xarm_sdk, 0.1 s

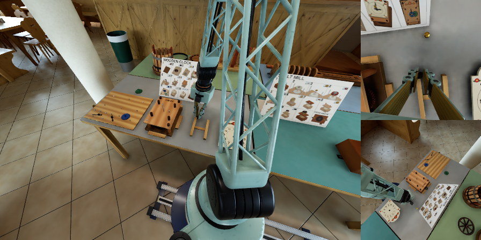R 491 -232 21, 1 0 -100, -88 -48 -1, 16. Base. Head -30 50. Camera 47 172 671, 55 -32 -77, -50 -87 0
arm.set_servo_cartesian([491.4, -231.8, 20.6, -179.7, -0.5, -61.1])
arm.set_gripper_position(76)
base.move(0.0, 0.0, 0.0)
head.move(-29.8, 50.5)

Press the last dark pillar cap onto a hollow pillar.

arm.set_servo_cartesian([490.3, -224.9, 44.7, -179.7, -0.5, -61.1])
arm.set_gripper_position(43)
base.move(0.1, 0.0, 0.0)
